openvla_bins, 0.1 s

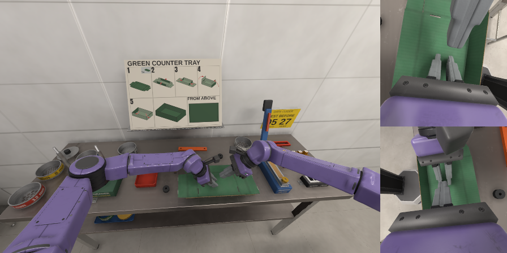R 152 222 606, -62 62 48, -5 -64 76, 0. L 116 273 648, 57 64 52, 4 61 -79, 18. Base. Camera 627, 0 -80 -60

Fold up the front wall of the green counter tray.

127 121 142 131 129 126 0 128 128 128 128 128 128 49 128 128 128
